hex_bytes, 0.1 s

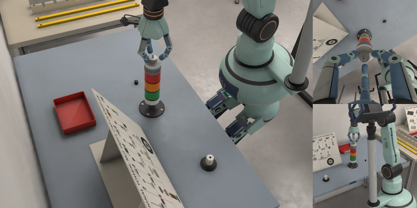R 6 671 825, 1 100 0, 66 -1 75, 38, tips 0 -27 147, 24 13 147, -24 14 147. Base. Camera 1712, 2 74 67, 100 -2 0

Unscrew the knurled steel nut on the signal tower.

8007FE81E800800800BB6800800800800800800800800800800800800
